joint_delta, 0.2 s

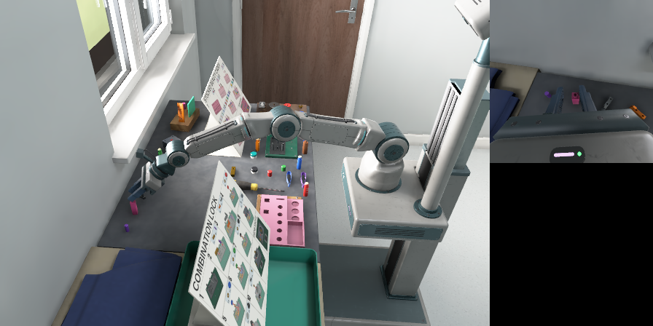R joints -9 69 10 40 -13 23 4, 916 197 98, 72 19 -66, 25 -97 0, 30. Torso joints 470. Base. Camera 453 1161 1005, 7 -79 -61, -100 -8 0

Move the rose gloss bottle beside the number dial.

R497514490486500499511500 B500500500
